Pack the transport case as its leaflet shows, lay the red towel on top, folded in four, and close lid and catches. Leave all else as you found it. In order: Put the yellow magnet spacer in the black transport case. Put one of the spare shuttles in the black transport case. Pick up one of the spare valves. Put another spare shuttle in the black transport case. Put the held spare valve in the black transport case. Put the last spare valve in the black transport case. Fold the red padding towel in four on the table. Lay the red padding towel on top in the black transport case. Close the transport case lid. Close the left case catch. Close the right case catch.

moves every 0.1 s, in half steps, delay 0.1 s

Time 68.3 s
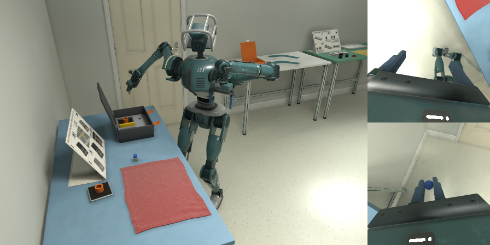C528 R374717826451577540563500578021e458628816 L541658597499600500418499558110e611621618

B499503493
B500506486
B500509479
B500512473
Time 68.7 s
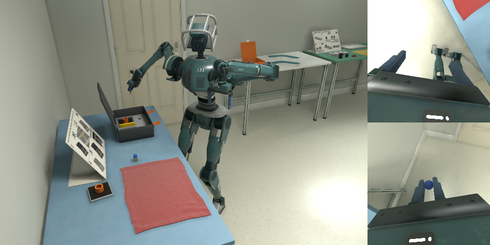C528 R377717829452577541565500576021e462628817 L540658596499600500420499560110e610621616

R500500500 B500514467
B500516461
B500518456
B500520450
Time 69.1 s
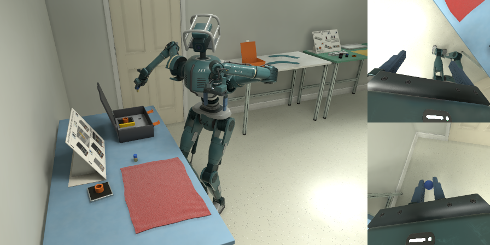C528 R393717839456577545572500570021e476628819 L532658592499600500426499567110e604621605

B501522445
B501524440
B501527436
B500528432
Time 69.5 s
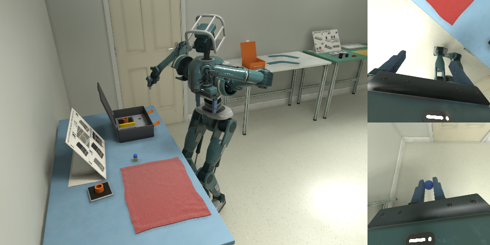C528 R421717853464577552582500557021e500628820 L519658586499600500438499578110e592621588

B500529428
B501531425
B501532422
B501533419
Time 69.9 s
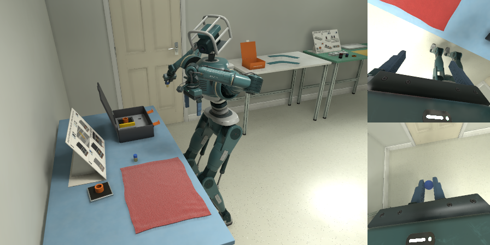C528 R462717864475577558592500539021e531628815 L501658583499600501455499589110e573621569

B501534416
B502535415
B502535414
B502535413
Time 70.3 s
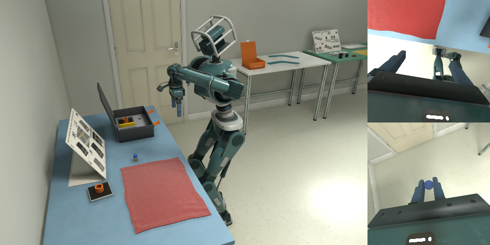C528 R510717866490577563599500515021e566628801 L480658583500600501479499598110e546621553

B501536413
B501536414
B501535414
B501534415
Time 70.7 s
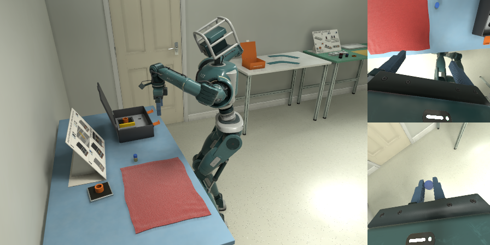C528 R560717855507577563599500489021e597628778 L458658590500600501504499600110e514621543

B501534416
B501534418
B501532421
B501531424
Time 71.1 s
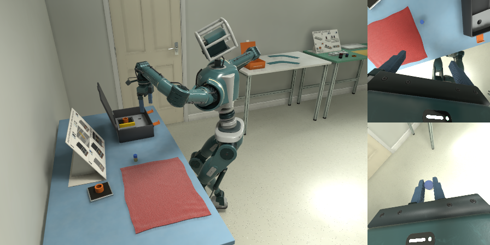C528 R604717833522577559594500465021e621628749 L440658601500600501529499596110e482621542

B501530427
B501528431
B501526435
B501525439
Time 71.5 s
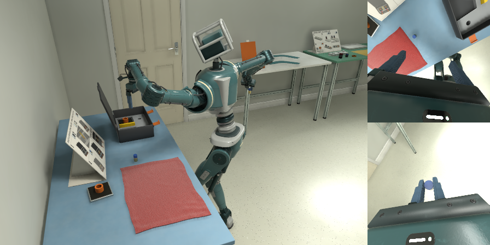C528 R637717805534577553584500445021e635628720 L426658614500600501549499587110e455621547

B500523444
B500521449
B500519454
B500517460
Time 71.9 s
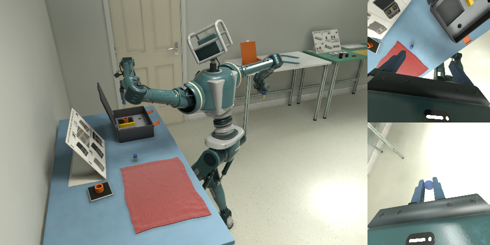C528 R658717778543577547573500432021e642628695 L418658626500600501563499578110e435621556

B500514466
B500511472
B500509477
B500506484
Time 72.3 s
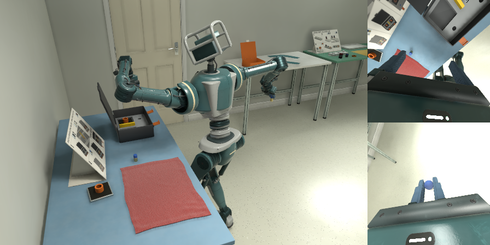C528 R668717760548577542566500425021e643628679 L413658635500600501571499570110e423621562

B500504490
hold
hold
hold
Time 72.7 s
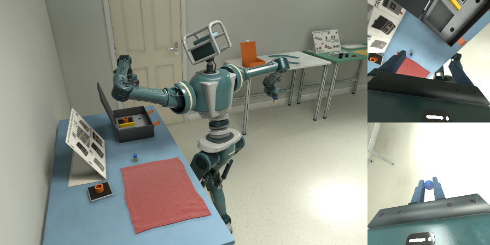C528 R671717755549577540563500422021e644628674 L412658638500600501573499568110e419621565

hold
L499502498
L496506489
L493514475500500500496
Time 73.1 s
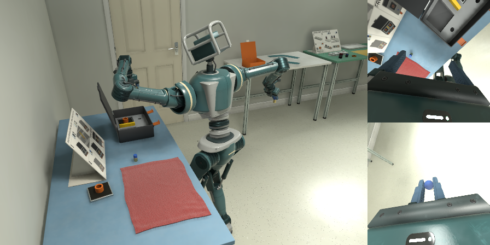C528 R671717755549577540563500422021e644628674 L412659637500600501573499568110e419621565

L487526452
L481538428500502500494
L476548415
L476552409500502500496
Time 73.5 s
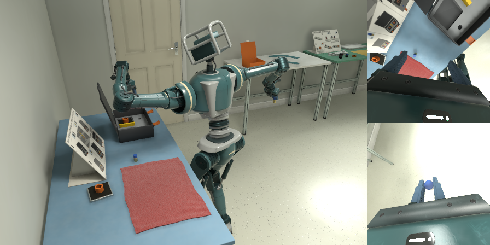C528 R671717755549577540563500422021e644628674 L409665625500600501574499568102e421631557

L475552405
L473552406498502501497e547586447
L473554406e558560448
L473554401496500501496e566546447
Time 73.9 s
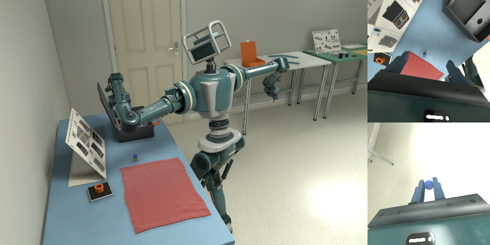C528 R671717755549577540563500422021e644628674 L403676606501600502575499567095e428653545

L473552401498502501500e566534453
L474552403498502501497e567516455
L473552406e566498458
L473554406498502501496e564484460
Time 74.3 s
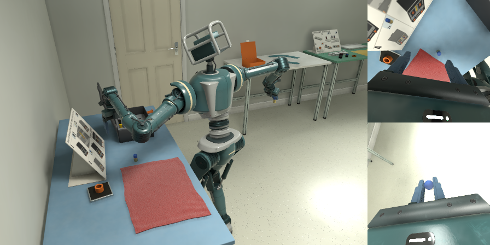C528 R671717755549577540563500422021e644628674 L398688585500600501575499566088e443660534

L473554406e556472467
L474552403498502501496
L474550403
L473552406500500500497
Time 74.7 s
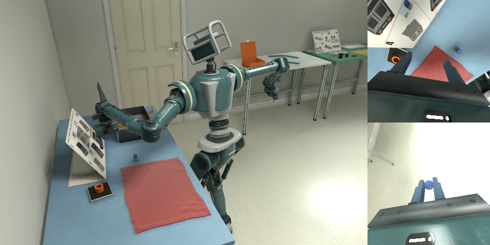C528 R671717755549577540563500422021e644628674 L392699565500600500576500565080e454656527

L473554406500500500500
L475554405498502501496e509506497
L475552405e504512501
L473552408498500501497
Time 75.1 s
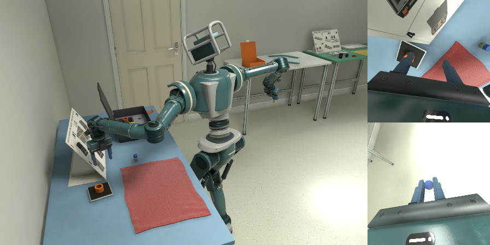C528 R671717755549577540563500422021e644628674 L387711545501600500576499565073e459656526

L475548413
L478544421500502500500
L482532443
L488520466
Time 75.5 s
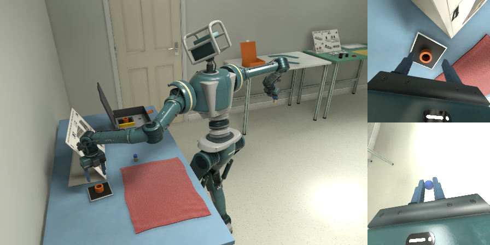C528 R671717755549577540563500422021e644628674 L382721527501600500577499564070e457657527

L493508486499500503500
hold
hold
hold
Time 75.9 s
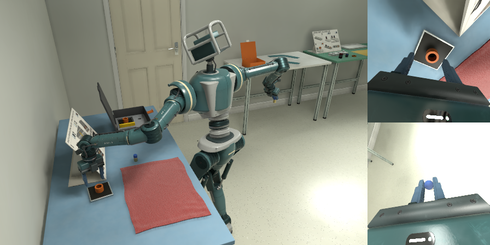C528 R671717755549577540563500422021e644628674 L381722524500600500577500564070e455658527

hold
L507512502500498500500
L516524503500496500492
L518542502e514516497
L515554501500498500487e506520500
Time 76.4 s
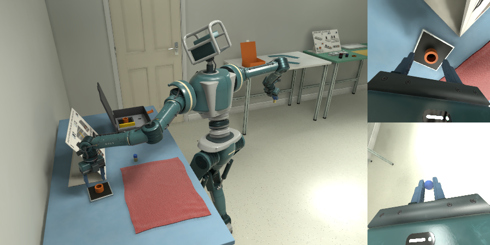C528 R671717755549577540563500422021e644628674 L382725524500600500576500565070e456658527

L507550502
L502536499
L500518500
hold
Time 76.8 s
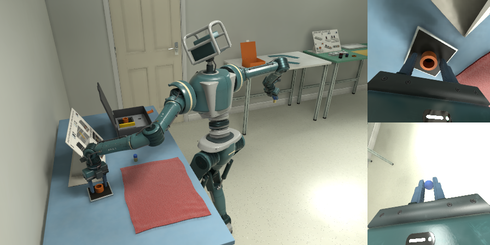C528 R671717755549577540563500422021e644628674 L384735524500600500575500566057e457661527

hold
L500500500500500500460
L500500500500500500460
L500500500500500500460
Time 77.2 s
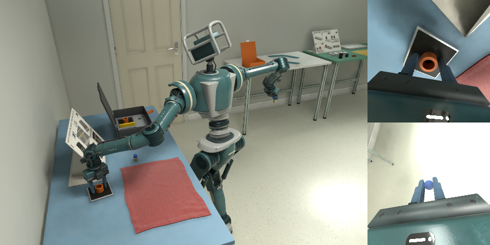C528 R671717755549577540563500422021e644628674 L384735524500600500575500566049e457661527

L500500500500500500460
L500500500500500500490
L500500500500500500490
L500500500500500500490
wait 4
L500488500
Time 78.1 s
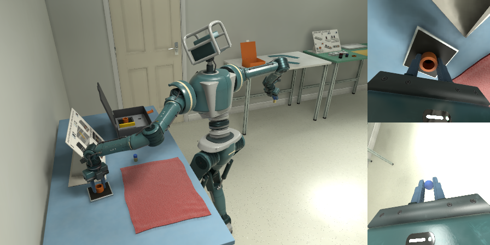C528 R671717755549577540563500422021e644628674 L384735524500600500575500566038e457661527

L500470500500498500500
L499440503500496500500
L501414504500492500500
L510402518500486500500e522482490
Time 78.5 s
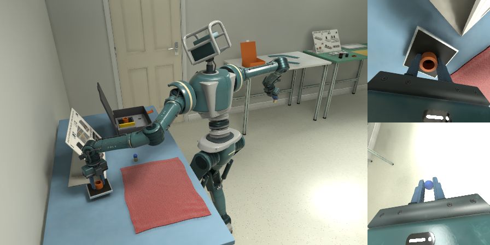C528 R671717755549577540563500422021e644628674 L384727524500600500574500567038e458660527

L524406532500478500500e530492489
L538424554499468503500
L551444571501458502500
L559456583502456499500
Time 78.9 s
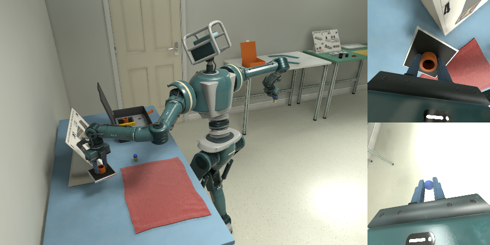C528 R671717755549577540563500422021e644628674 L390710533499600499560501580038e464657524

L560460585502456499500
L558464586500454500500
L557466588500454500500e517480494
L551470595502458499500e503482497
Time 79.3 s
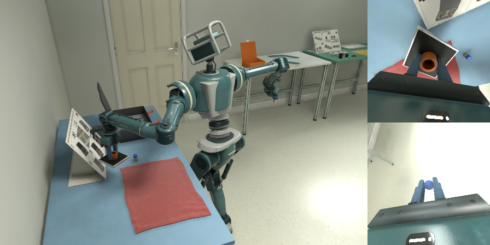C528 R671717755549577540563500422021e644628674 L403702550500600499530501596038e471656522

L544472599502460499500
L531478604503464501500e464472506
L523486606502466499500
L512490610502470499500
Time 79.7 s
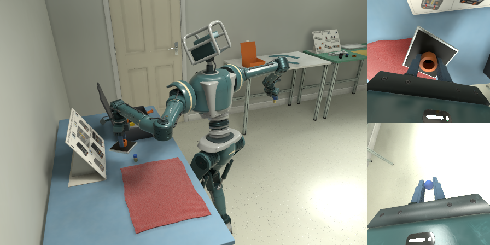C528 R671717755549577540563500422021e644628674 L411697571500600499502501600038e469652522

L502494612502476499500
L493500611500480500500
L488504608500482500500
L485504607503482501500
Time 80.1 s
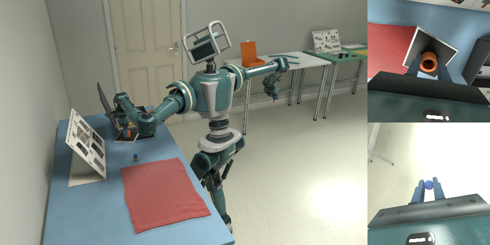C528 R671717755549577540563500422021e644628674 L411697594500600499484501599038e450648529

L483504608503482501500
L483504608503482501500
L483504608500482500500
L485504607500482500500
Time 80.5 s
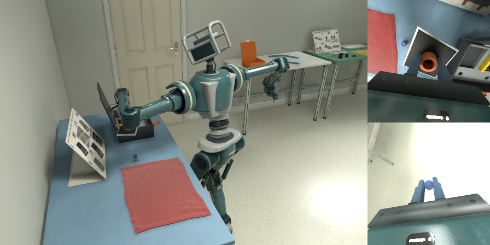C528 R671717755549577540563500422021e644628674 L407698617500600500471500596038e430647543

L483504608501484502500
Re500500500 L483504606501484502500e443494597
L484504605502482499500e452490598
L483502606503482501500
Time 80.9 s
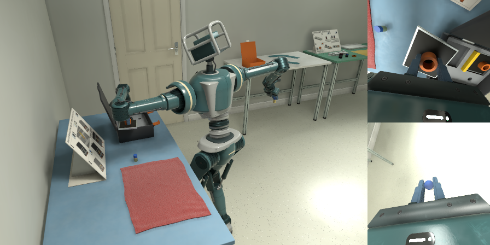C528 R671717755549577540563500422021e644628674 L404700640500600499459501591038e415647564

L484506603501484502500
L485518596501486502500
L487534583500486500500
L490556555500490500500
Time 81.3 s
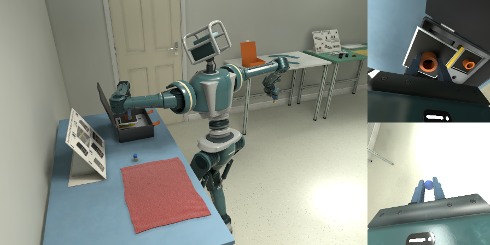C528 R671717755549577540563500422021e644628674 L401704661500600499448501586038e408647585

L494570525
L498572505e500524513
L497562499e501514502
L499542498
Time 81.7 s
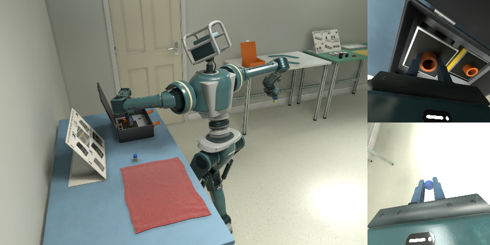C528 R671717755549577540563500422021e644628674 L400719667500600499445501584038e407652594

L499524498
L499510498
L499506498
hold
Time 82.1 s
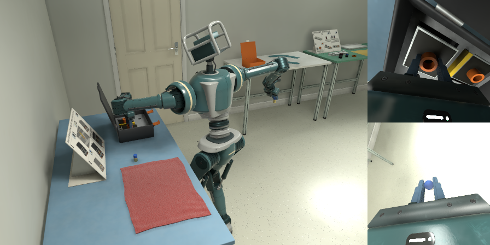C528 R671717755549577540563500422021e644628674 L399725667500600499446501584038e407654594

hold
hold
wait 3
L497498499502498499500
L492500496
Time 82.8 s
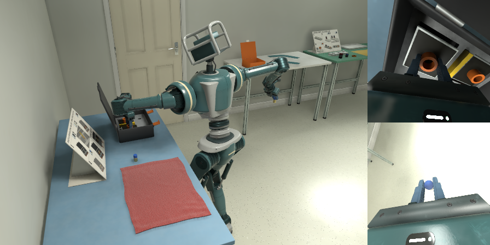C528 R671717755549577540563500422021e644628674 L399725667500600499446501584038e407654594

L490500497500498500500
L493502498
L497504499
L500506500
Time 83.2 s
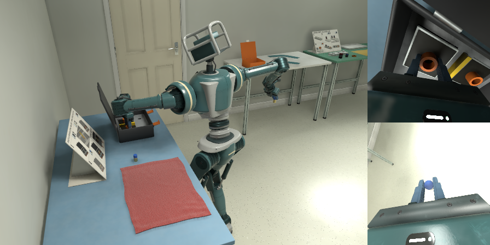C528 R671717755549577540563500422021e644628674 L397726666500600500445500583038e407655594

L500506500
L502508499
L502508499
L500506500
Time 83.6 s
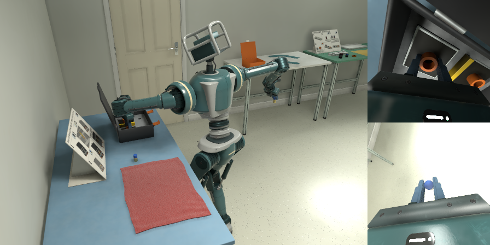C528 R671717755549577540563500422021e644628674 L398729666500600500445500583038e407656594

L500506500
L500506500
L500508500
L500506500
